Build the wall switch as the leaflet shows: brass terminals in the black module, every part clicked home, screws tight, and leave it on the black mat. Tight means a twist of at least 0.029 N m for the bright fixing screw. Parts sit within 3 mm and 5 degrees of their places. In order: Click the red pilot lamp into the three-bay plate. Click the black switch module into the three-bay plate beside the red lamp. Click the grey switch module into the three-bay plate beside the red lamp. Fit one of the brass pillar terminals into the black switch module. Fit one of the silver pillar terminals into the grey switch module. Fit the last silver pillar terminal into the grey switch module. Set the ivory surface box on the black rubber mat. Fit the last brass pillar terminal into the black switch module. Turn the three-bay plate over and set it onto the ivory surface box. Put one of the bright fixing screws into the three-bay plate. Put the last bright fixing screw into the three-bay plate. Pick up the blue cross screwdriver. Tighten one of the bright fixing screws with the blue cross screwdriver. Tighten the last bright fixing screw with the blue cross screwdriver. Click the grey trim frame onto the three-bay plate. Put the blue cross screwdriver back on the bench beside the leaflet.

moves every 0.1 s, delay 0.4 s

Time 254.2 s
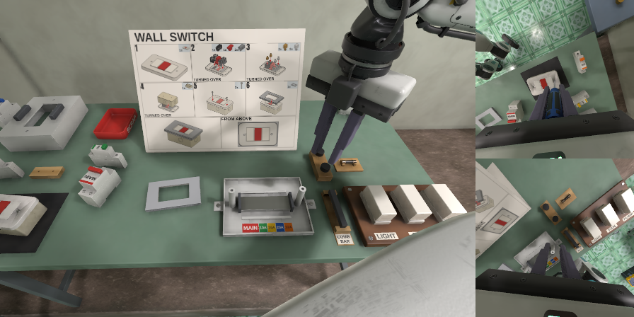C548 R542581324500600500569500428026e613525303 L368581308499600499410500544025e380517234 E475548

L501504500500555499500e499502499
L500504500500555499500e499502499
L500504500500556499500e499503499
L500504500500556499500
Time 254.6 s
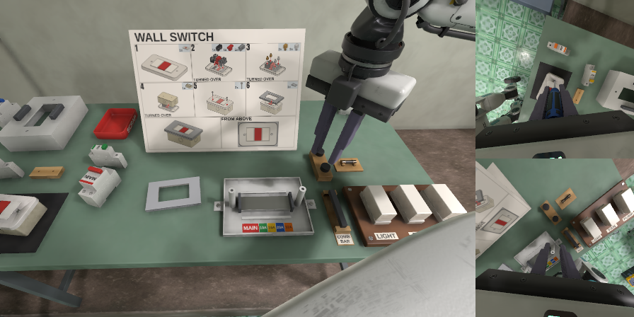C548 R542581324500600500569500428026e613525303 L368581308499600500471500596025e380519234 E475548

L501504500500555500500
L501504500500555500500
L500504500500552499500
L500504500500533499500
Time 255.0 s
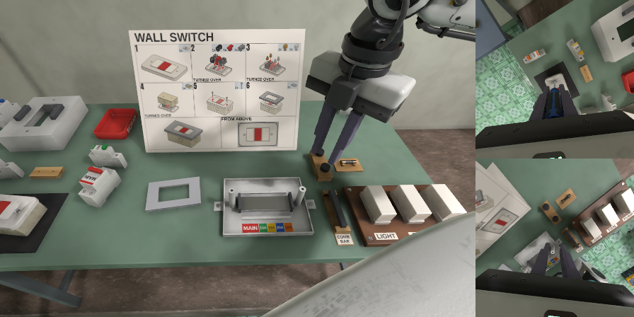C548 R542581324500600500569500428026e613525303 L368581308500600500550500586025e379519234 E475548

hold
L500504500500503500500
hold
hold
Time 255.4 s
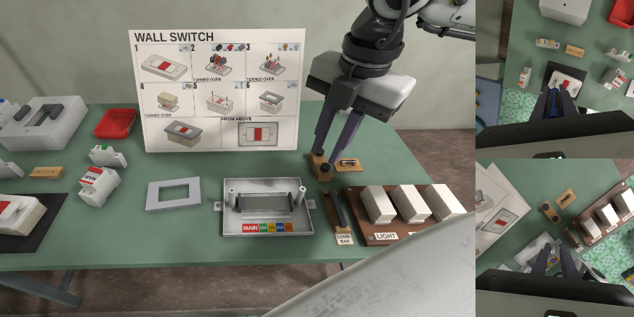C548 R542581324500600500569500428026e613525303 L368581308500600500593500536025e379521234 E475548

L500500500
L500496500500497499500
L500496500500478499500
L501497500500457500500e501495501
L501499500499448500500
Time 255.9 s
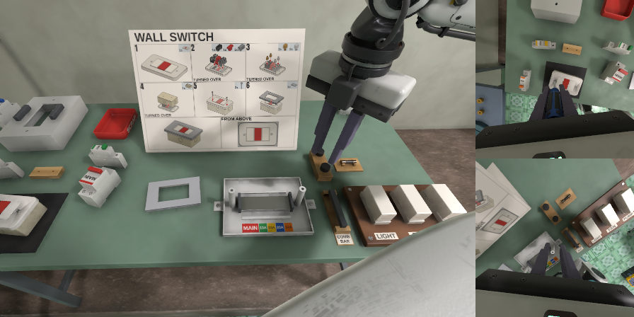C548 R542581324500600500569500428026e613525303 L368581308499600500594500534025e379521234 E475548

L500499500500446500500
L499500500500446500500
L500500500500446500500
L501500501500446500500e502495500
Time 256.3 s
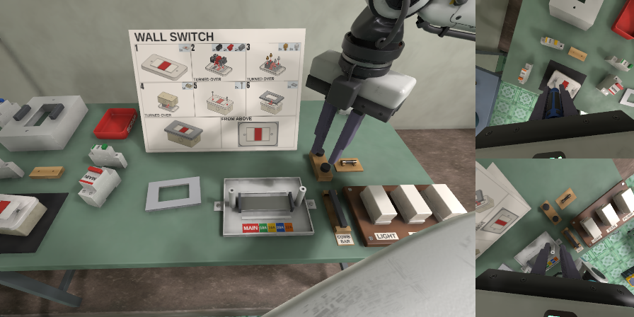C548 R542581324500600500569500428026e613525303 L368580308500600500571500570025e380519234 E475548

L500500501500446500500
L500499500500445500500
L500500500500445500500
L500500500500446500500
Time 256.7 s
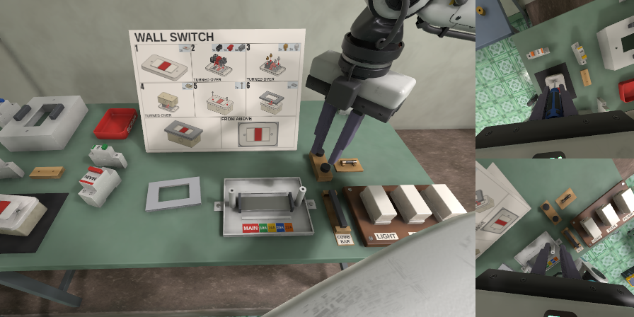C548 R542581324500600500569500428026e613525303 L368580308500600500487500599025e380518234 E475548

L500500500500446500500e501495499
L500500500500446500500
L500500500500446500500
L499500500500446500500
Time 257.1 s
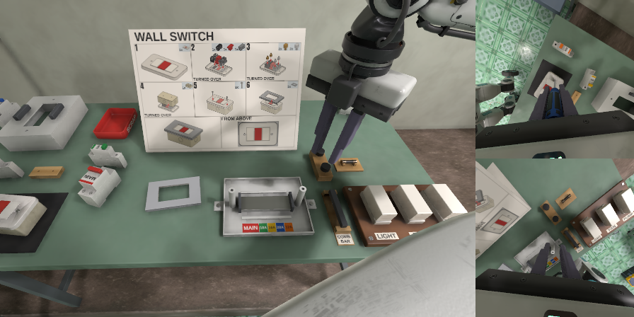C548 R542581324500600500569500428026e613525303 L368580308500600500425500566025e380517234 E475548

L500499500500446500500
L500499500500445500500
L500500500500445500500e502494499
L500500500500446500500
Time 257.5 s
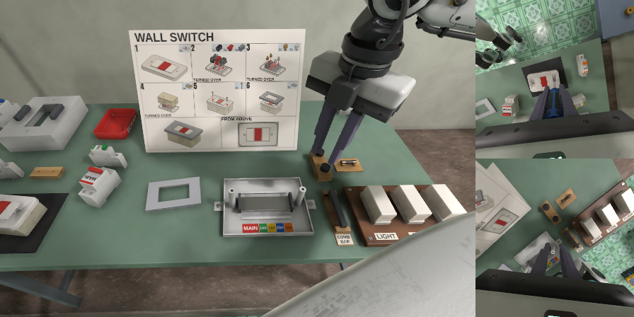C548 R542581324500600500569500428026e613525303 L368580308500600500401500490025e381516234 E475548

L500500500500446500500
L500500500500446500500
L500500500500446500500
L500500500500446500500
